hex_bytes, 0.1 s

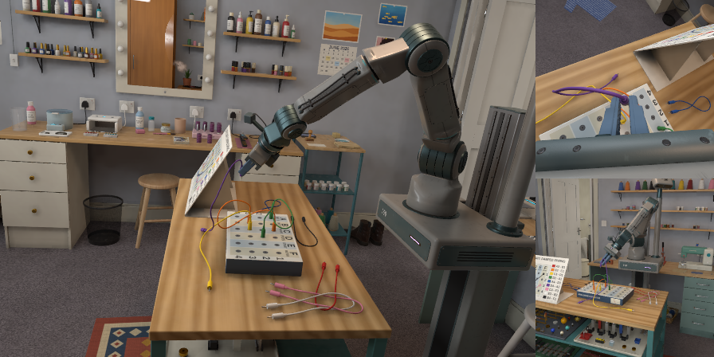R -35 338 1178, -49 74 46, 33 -33 89, 11. Base. Camera 1393, 3 29 96, 100 -9 0

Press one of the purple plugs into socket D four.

7817AA87483E7D7960FFE800800800
